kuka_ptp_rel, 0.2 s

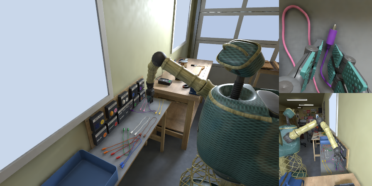R joints 120 7 -39 96 48 -39 49, 664 -615 21, -2 -4 -100, -90 44 0, 22. Torso joints 622. Base. Camera 324 844 942, 27 -84 -48, -96 -29 -2

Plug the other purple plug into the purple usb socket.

PTP_REL {A1 0.03, A2 -0.09, A3 0.02, A4 0.04, A5 -0.01, A6 0.01, A7 0.08}
GRIP(22.0)
